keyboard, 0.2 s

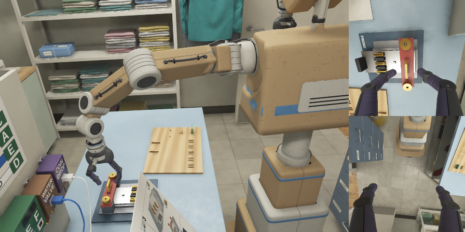R 457 387 1211, 0 100 0, -99 0 -10, 126, tips 0 -74 146, 0 74 147. L -276 678 728, 6 100 0, -100 6 0, 46, tips 0 31 146, 0 -31 147. Base. Camera 780, -3 50 86, 100 5 0

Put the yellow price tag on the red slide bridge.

L> d7 r28 w2 j1
